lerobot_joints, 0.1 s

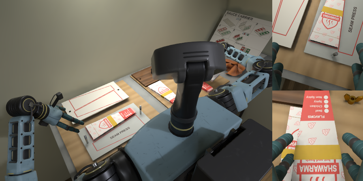R joints 52 99 -63 75 -56 51 -134, 462 -639 893, 61 9 -79, 16 -99 1, 74, tips 19 -45 131, 19 45 132, -19 46 131, -19 -46 131. L joints 39 50 -12 110 -88 102 -124, 463 221 971, 15 -55 -82, -96 -26 0, 112, tips 19 66 131, 19 -66 131, -19 -66 131, -19 66 131. Torso joints 601. Base. Camera -144 270 1562, 64 -42 -64, -58 -81 -4
{"right_j1.pos": 52.1, "right_j2.pos": 99.2, "right_j3.pos": -63.3, "right_j4.pos": 74.6, "right_j5.pos": -56.3, "right_j6.pos": 50.6, "right_j7.pos": -134.4, "right_grip.pos": 66, "right_thumb_x.pos": 18.6, "right_thumb_y.pos": -44.6, "right_thumb_z.pos": 131.3, "right_index_x.pos": 18.6, "right_index_y.pos": 45.2, "right_index_z.pos": 131.6, "right_middle_x.pos": -18.6, "right_middle_y.pos": 46.0, "right_middle_z.pos": 131.1, "right_ring_x.pos": -18.6, "right_ring_y.pos": -46.3, "right_ring_z.pos": 130.9, "left_j1.pos": 39.2, "left_j2.pos": 50.1, "left_j3.pos": -12.0, "left_j4.pos": 110.0, "left_j5.pos": -88.4, "left_j6.pos": 101.6, "left_j7.pos": -123.8, "left_grip.pos": 100, "left_thumb_x.pos": 18.6, "left_thumb_y.pos": 66.1, "left_thumb_z.pos": 131.0, "left_index_x.pos": 18.6, "left_index_y.pos": -66.1, "left_index_z.pos": 131.0, "left_middle_x.pos": -18.6, "left_middle_y.pos": -66.1, "left_middle_z.pos": 131.0, "left_ring_x.pos": -18.6, "left_ring_y.pos": 66.1, "left_ring_z.pos": 131.0, "t1.pos": 601.1, "forward.pos": 0.0, "left.pos": 0.0, "turn_left.pos": 0.0}

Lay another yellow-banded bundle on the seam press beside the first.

{"right_j1.pos": 56.3, "right_j2.pos": 106.3, "right_j3.pos": -67.5, "right_j4.pos": 92.5, "right_j5.pos": -55.5, "right_j6.pos": 49.2, "right_j7.pos": -134.3, "right_grip.pos": 66, "right_thumb_x.pos": 18.6, "right_thumb_y.pos": -44.8, "right_thumb_z.pos": 131.3, "right_index_x.pos": 18.6, "right_index_y.pos": 45.5, "right_index_z.pos": 131.6, "right_middle_x.pos": -18.6, "right_middle_y.pos": 40.6, "right_middle_z.pos": 131.2, "right_ring_x.pos": -18.6, "right_ring_y.pos": -40.2, "right_ring_z.pos": 130.9, "left_j1.pos": 39.3, "left_j2.pos": 50.1, "left_j3.pos": -12.0, "left_j4.pos": 110.0, "left_j5.pos": -88.4, "left_j6.pos": 101.6, "left_j7.pos": -123.8, "left_grip.pos": 100, "left_thumb_x.pos": 18.6, "left_thumb_y.pos": 66.1, "left_thumb_z.pos": 131.0, "left_index_x.pos": 18.6, "left_index_y.pos": -66.2, "left_index_z.pos": 131.0, "left_middle_x.pos": -18.6, "left_middle_y.pos": -66.2, "left_middle_z.pos": 131.0, "left_ring_x.pos": -18.6, "left_ring_y.pos": 66.2, "left_ring_z.pos": 131.0, "t1.pos": 600.8, "forward.pos": -0.2, "left.pos": -0.2, "turn_left.pos": 0.0}
